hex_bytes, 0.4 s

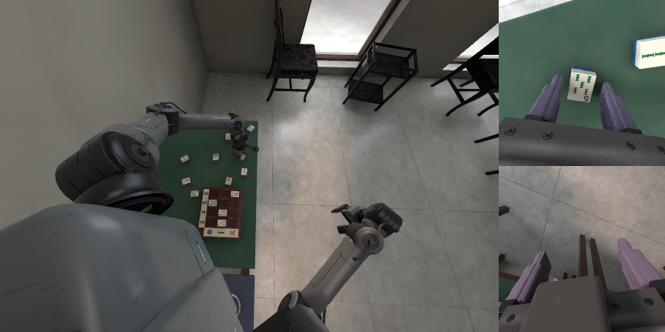R 384 711 33, 0 100 0, 51 0 -86, 94. L -49 897 415, 0 100 0, -46 0 -89, 51. Base. Head 59 69. Camera 929, 0 93 36, 100 0 0

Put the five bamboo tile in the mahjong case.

8008008008008008000008067FE85480E8137FCFFF800800800800800
